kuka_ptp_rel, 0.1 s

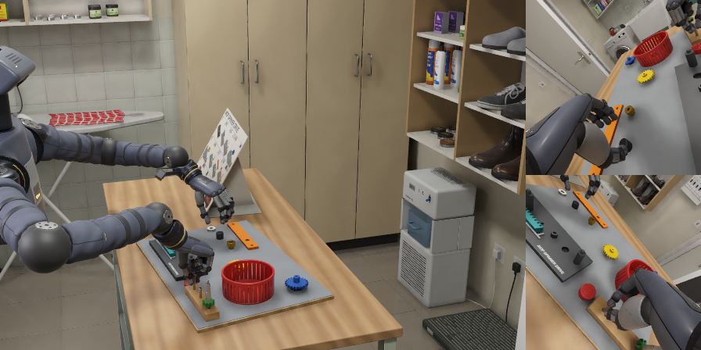R joints 87 68 -98 118 68 -47 28, 504 -237 62, 0 1 -100, 87 50 0, 0, tips 15 38 124, 16 55 126, 6 44 66, -10 41 59, -21 40 53. L joints 61 44 -65 101 63 -46 10, 597 92 77, 19 -18 -96, -68 68 -26, 45, tips 15 -17 124, 21 -77 126, 4 -77 125, -12 -78 122, -27 -80 109. Torso joints 677. Base. Camera 399 -1708 828, 18 93 -32, 98 -19 -1

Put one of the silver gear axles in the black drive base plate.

R: PTP_REL {A1 1.25, A2 -0.17, A3 1.13, A4 0.42, A5 1.95, A6 -1.68, A7 -0.67}
R: GRIP(0.3)
R: SET_middle({middle_x 0.0, middle_y 1.1, middle_z -1.3})
L: PTP_REL {A1 0.01, A2 -0.03, A3 -0.01, A4 -0.05, A5 0.02, A6 0.00, A7 -0.03}
L: GRIP(45.2)
